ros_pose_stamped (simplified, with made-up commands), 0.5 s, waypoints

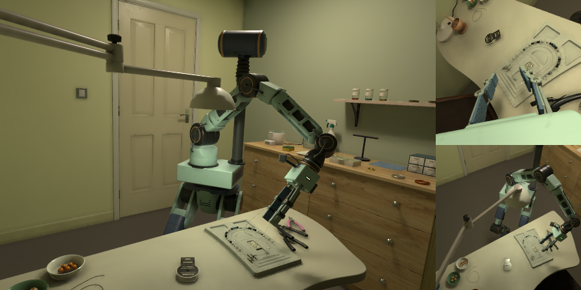R 416 387 878, 43 -47 -77, -88 -41 -24, 61. Camera 1238 474 1232, -93 -31 -17, -33 94 5
pose: {position: {x: 0.4159, y: 0.3866, z: 0.8776}, orientation: {x: 0.772, y: -0.539, z: 0.329, w: 0.074}}
gripper: {position: 0.0613}

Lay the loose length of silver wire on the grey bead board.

pose: {position: {x: 0.4109, y: 0.3929, z: 0.8898}, orientation: {x: 0.771, y: -0.539, z: 0.330, w: 0.078}}
gripper: {position: 0.0624}
